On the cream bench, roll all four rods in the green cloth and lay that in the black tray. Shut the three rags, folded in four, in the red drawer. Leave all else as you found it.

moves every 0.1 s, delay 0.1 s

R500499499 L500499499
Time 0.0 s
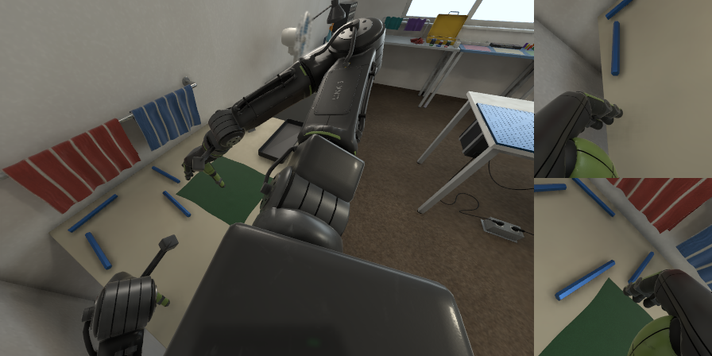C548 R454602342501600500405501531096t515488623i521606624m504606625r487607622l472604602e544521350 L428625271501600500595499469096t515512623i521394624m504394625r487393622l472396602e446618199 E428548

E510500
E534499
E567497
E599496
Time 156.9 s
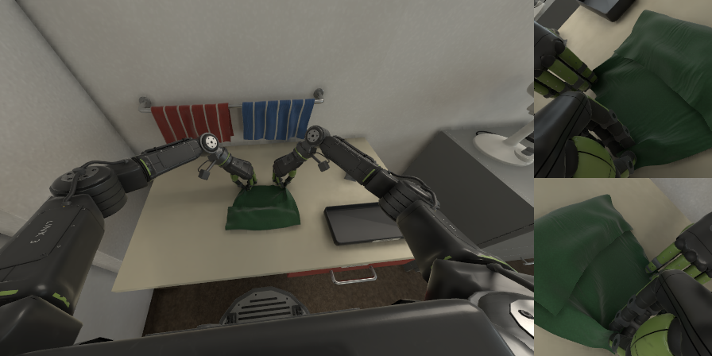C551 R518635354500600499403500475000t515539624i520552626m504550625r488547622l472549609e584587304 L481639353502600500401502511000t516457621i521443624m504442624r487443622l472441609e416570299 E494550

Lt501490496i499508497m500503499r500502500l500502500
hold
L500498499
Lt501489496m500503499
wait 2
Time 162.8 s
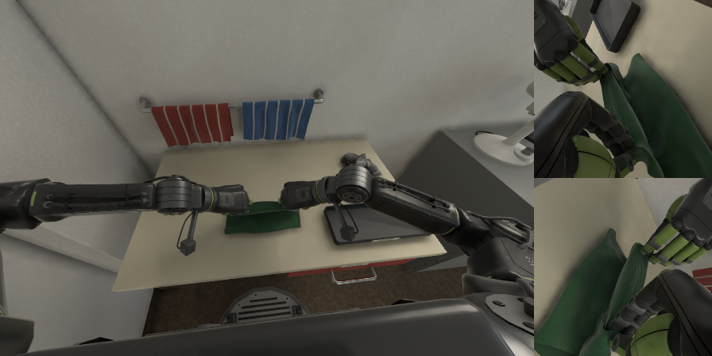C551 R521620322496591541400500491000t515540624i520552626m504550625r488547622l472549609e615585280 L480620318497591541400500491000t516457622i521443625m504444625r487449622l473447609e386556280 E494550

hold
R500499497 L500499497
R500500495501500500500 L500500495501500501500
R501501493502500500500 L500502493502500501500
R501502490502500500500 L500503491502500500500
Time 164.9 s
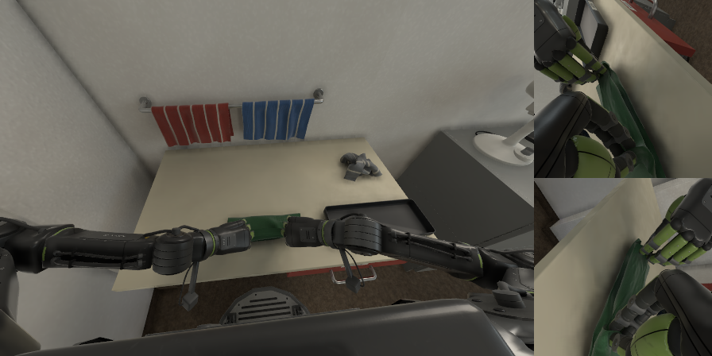C551 R522631303495586551400500490000t515540624i520553626m504550625r488547622l472549609e621588264 L481631299495586551400500491000t516457622i521443625m504444625r487449622l473447609e385573273 E494550

R501507491 L500507491
R501506493501500500500 L500505493501500500500
R501504495501500500500 L500504495
R501503496 L500503496501500500500
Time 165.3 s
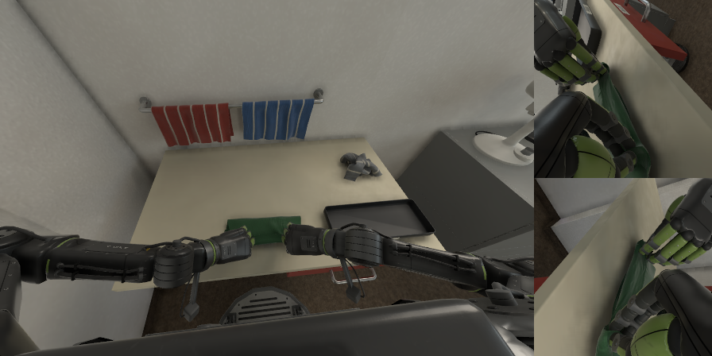C551 R523634300495585553400500490000t515540624i520553626m504550625r488547622l472549609e621589261 L482634296495585552400500491000t516457622i521443625m504444625r487449622l473447609e385578271 E494550

L499502498
R500500499 L499500499e501497502
Le502497503
hold
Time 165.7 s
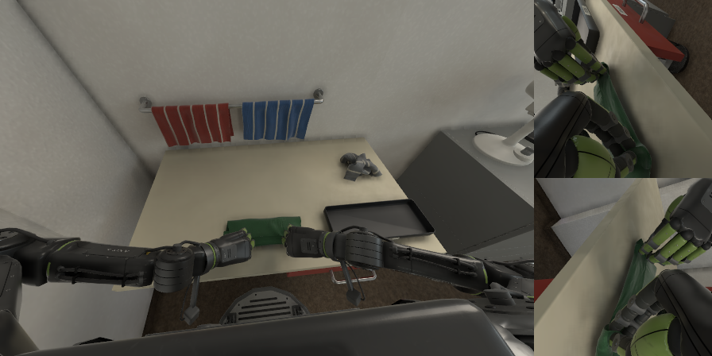C551 R523635299495585553400500490000t515540624i520553626m504550625r488547622l472549609e622589260 L482635295495585553400500491000t516457622i521443625m504444625r487449622l473447609e385579270 E494550

hold
Rt502519492
R501499499499500500500t502511495i500493497m500500499r499505501l499505501 L499499499499500500500t500493497i500506497m500501499r500495500l499495500
R501498498498500500500t501496499i501508500m500511500r499513501l499516501 L499499498498500500500t499508501i500495500m500492500r500487501l499489501
R501498498497500500500t500485501i501515501m500518501r499522500l500521500 L499499498498500500500t499518502i500488500m500487500r500483501l499486500
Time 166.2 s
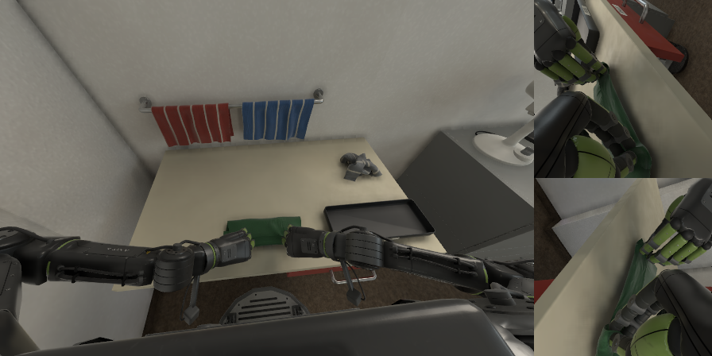C551 R523635299495585552400500490000t515540623i521553626m504552625r487550622l471551610e622589260 L482635295495585552400500491000t516457622i521443625m504443625r487447622l472445609e385578271 E494550

R501499499497500499500t500483501i500517499m500516500r500517499 L499499498498500500500t499520502i500487500m500487500r500489499l500486500
R500499499498500499500m500511500r501510499 L499498498498500500500r500491499
R500499498498500500500t500495500i500505499m500504500r501504500l501505499 L499498498498500500500t500506500i500496500m500497500l501494500
R500498498498500500500 Lt500501500
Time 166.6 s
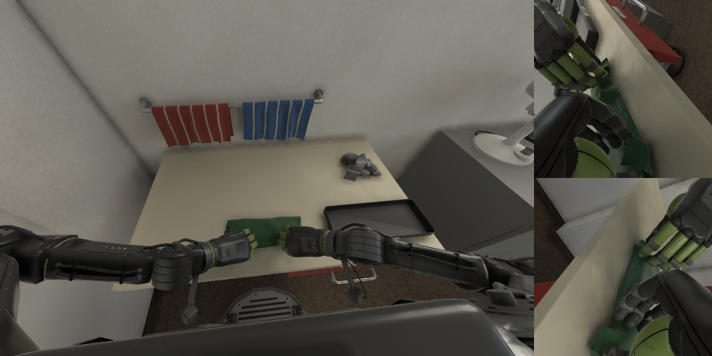C551 R523635298496587549400500490030t515524624i521570625m504569625r487569622l472570609e622588261 L481634294495587549400500491031t515476624i521430625m504430625r487432621l472430610e385577271 E494550

R501498499498500500500 L500499498498500499500
R500499499498500500500 L500499498
R500499499
hold
